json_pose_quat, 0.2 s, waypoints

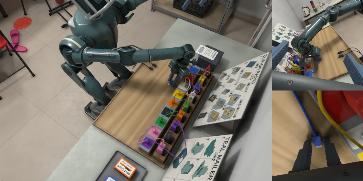R 551 -17 28, -13 -30 -94, 92 -40 0, 25. L 477 287 305, -7 -98 -19, -77 18 -61, 110. Base. Camera 774 -768 1081, -29 47 -84, 85 53 0
{"right": {"position": [0.551, -0.017, 0.028], "rotation": [0.093, 0.825, 0.539, -0.139], "gripper": 0.025}, "left": {"position": [0.477, 0.287, 0.305], "rotation": [0.297, 0.309, -0.708, 0.561], "gripper": 0.110}, "base": [0.000, 0.000, 0.000]}

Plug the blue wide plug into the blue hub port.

{"right": {"position": [0.551, -0.017, 0.022], "rotation": [0.094, 0.825, 0.540, -0.138]}, "left": {"rotation": [0.298, 0.309, -0.708, 0.561]}}
